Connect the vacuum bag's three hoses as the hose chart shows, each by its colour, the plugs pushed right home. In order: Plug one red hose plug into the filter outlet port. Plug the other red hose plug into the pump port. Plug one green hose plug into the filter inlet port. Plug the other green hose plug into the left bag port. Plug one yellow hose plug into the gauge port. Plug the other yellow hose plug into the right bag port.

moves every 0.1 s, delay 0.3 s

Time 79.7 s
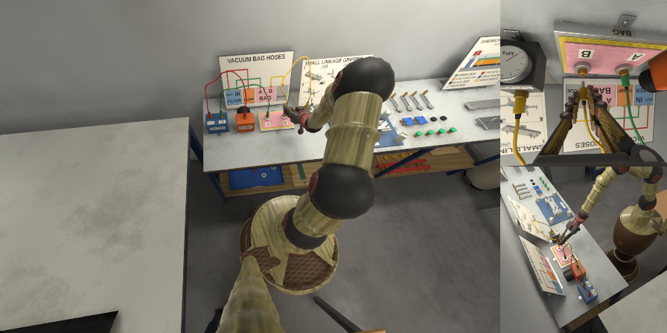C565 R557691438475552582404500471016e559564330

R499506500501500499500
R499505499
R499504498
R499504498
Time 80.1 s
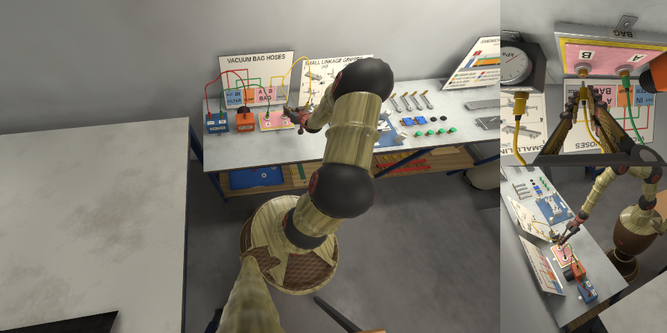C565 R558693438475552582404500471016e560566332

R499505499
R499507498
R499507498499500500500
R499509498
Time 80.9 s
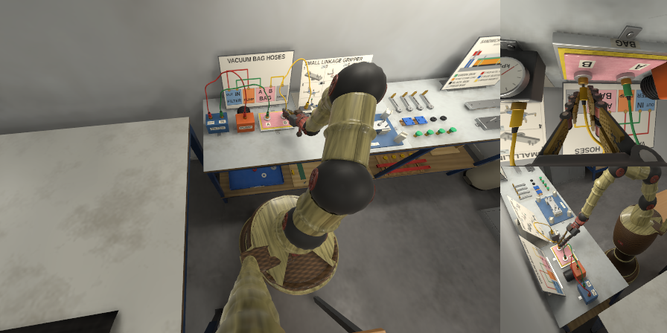C565 R557698439476551582404501471016e560569335

R498513495
R498511496
R499502498499500500500
R500497500501500500500
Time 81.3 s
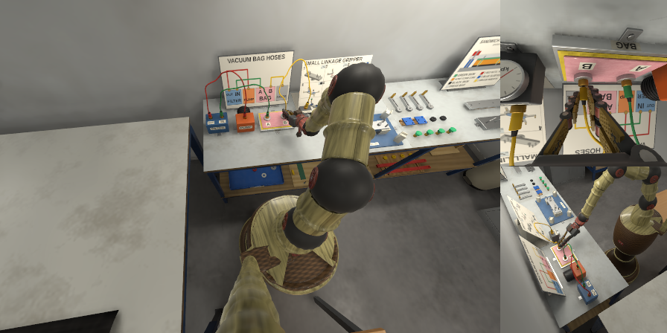C565 R557699439476552582404500472016e561570336

R500496500
hold
hold
R500496500501500500513
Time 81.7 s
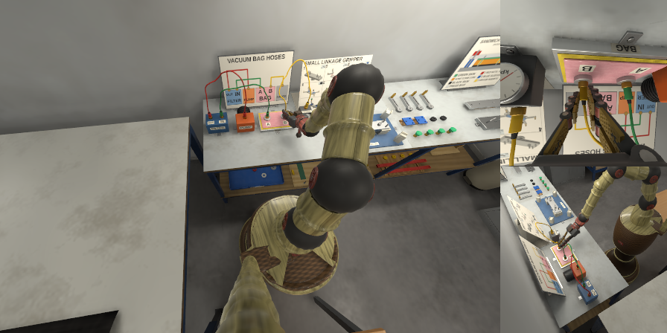C565 R557699438476551582404500472016e561570335

hold
hold
hold
hold
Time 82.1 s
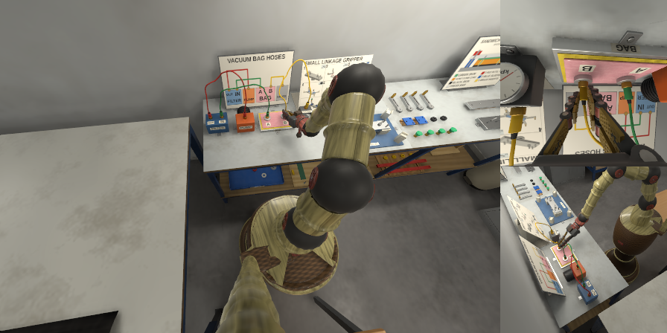C565 R557699438476552582404500471016e561570335

hold
hold
hold
R501494492
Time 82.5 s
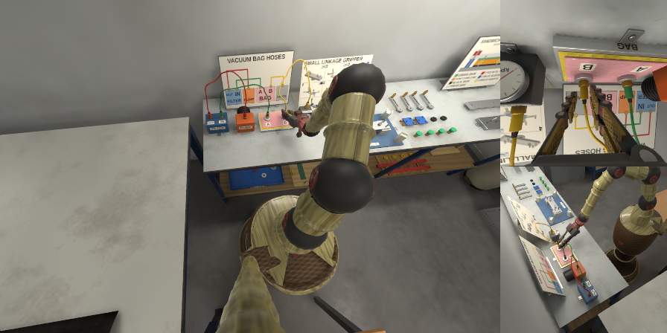C565 R558699438476551582404500471029e561570335

R505487480
R508478469501500500531
R510472463
R510468463500500500500
R509465467
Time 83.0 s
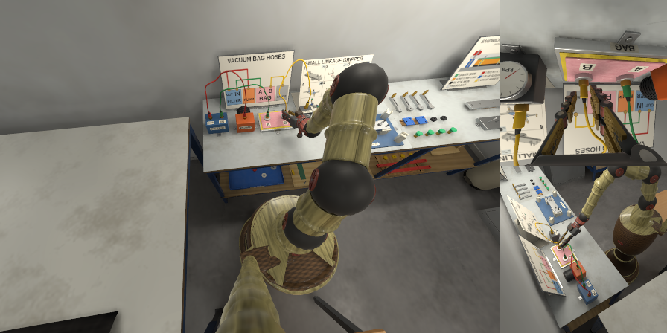C565 R559696433476551582404500471029e561565329

R508464471
R507465474
R505473480
R503485489
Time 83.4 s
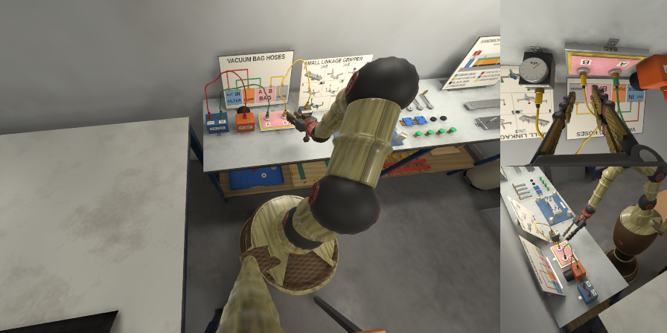C565 R563683420476551583404500472043e561554316

hold
hold
hold
hold
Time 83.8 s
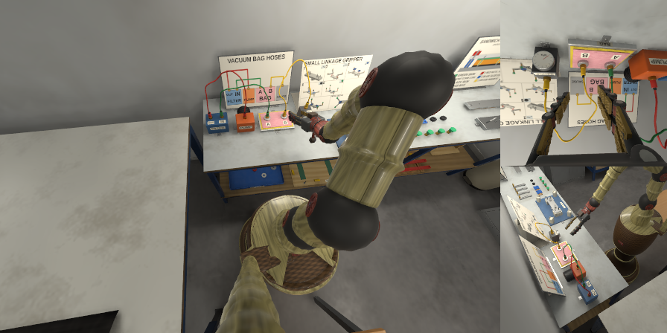C565 R565675414476551583404500472060e560549310

hold
R499497497
R499497497
R499497498
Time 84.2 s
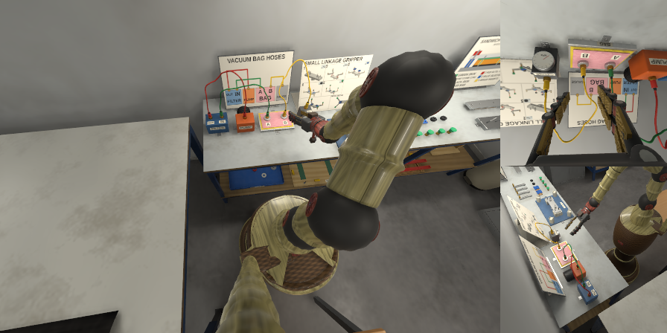C565 R565675414476551583404500471060e560549309

hold
hold
hold
hold
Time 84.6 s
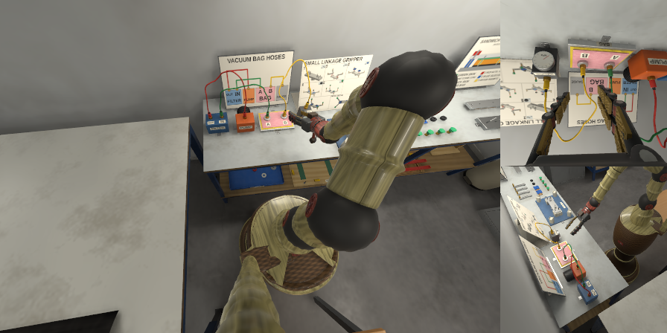C565 R565675413476551583404500472060e560548309

hold
hold
hold
hold
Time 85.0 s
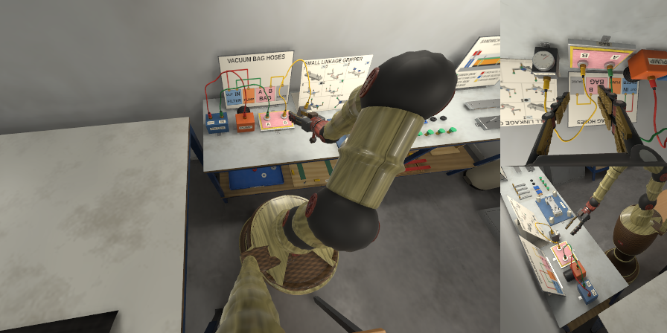C565 R565675414476551583404500471060e560548309

hold
hold
hold
hold
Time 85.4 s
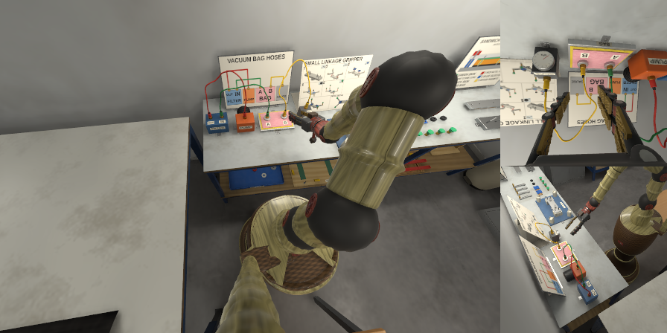C565 R565675414476551583404500471060e560548309

done
